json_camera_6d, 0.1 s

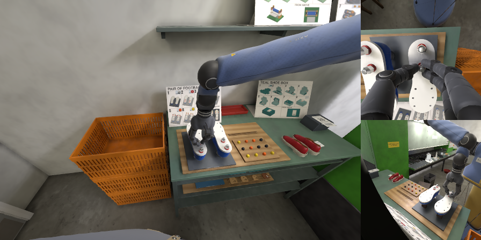R 103 112 636, 0 77 63, -100 2 -3, 4, tips 0 -16 176, 15 9 177, -15 13 178. Base. Camera 639, 0 -77 -64
{"arm": {"position": [0.103, 0.112, 0.636], "rotation": [0.038, 0.632, -0.774, -0.999, 0.025, -0.029], "gripper": 0.004, "thumb": [0.000, -0.016, 0.176], "index": [0.015, 0.009, 0.177], "middle": [-0.015, 0.013, 0.178]}, "base": [0.000, 0.000, 0.000]}

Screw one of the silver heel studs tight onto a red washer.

{"arm": {"position": [0.102, 0.112, 0.635], "rotation": [-0.380, 0.587, -0.715, -0.925, -0.235, 0.298], "gripper": 0.000, "thumb": [0.000, -0.004, 0.171], "index": [0.015, 0.003, 0.174], "middle": [-0.015, 0.003, 0.174]}, "base": [0.000, 0.000, 0.000]}
